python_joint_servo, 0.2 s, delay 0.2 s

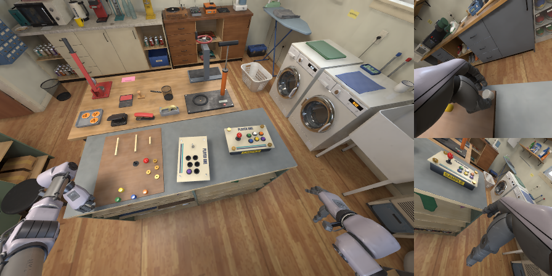R joints -30 65 126 28 -50 44, 399 -420 194, 0 0 -100, 100 0 0, 96, tips 15 -12 123, 26 105 124, 5 106 125, -16 106 122, -40 102 103. L joints 8 52 45 67 -105 -162, 203 653 44, 0 0 -100, 59 81 0, 30, tips 15 -25 124, 22 -69 125, 5 -70 125, -11 -40 66, -27 -37 59. Torso joints 775. Base. Head 11 57. Camera 228 14 855, 53 11 -84, 20 -98 0
right.servo_j([-0.517, 1.132, 2.207, 0.486, -0.879, 0.774])
right.gripper.move(0.096)
right.move_thumb(0.015, -0.012, 0.123)
right.move_index(0.026, 0.105, 0.124)
right.move_middle(0.005, 0.106, 0.125)
right.move_ring(-0.016, 0.106, 0.122)
right.move_little(-0.040, 0.102, 0.103)
left.servo_j([0.138, 0.905, 0.785, 1.169, -1.841, -2.836])
left.gripper.move(0.030)
left.move_thumb(0.015, -0.025, 0.124)
left.move_index(0.022, -0.069, 0.125)
left.move_middle(0.005, -0.070, 0.125)
left.move_ring(-0.011, -0.040, 0.066)
left.move_little(-0.027, -0.037, 0.059)
torso.move(0.775)
base.move(0.000, 0.000, 0.000)
head.move(0.200, 0.999)

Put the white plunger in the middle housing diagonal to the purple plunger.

right.servo_j([-0.517, 1.133, 2.207, 0.486, -0.878, 0.774])
left.servo_j([0.216, 0.863, 0.676, 1.072, -1.829, -2.898])
left.move_thumb(0.014, -0.024, 0.124)
left.move_index(0.022, -0.068, 0.125)
left.move_middle(0.005, -0.069, 0.125)
head.move(0.197, 1.000)
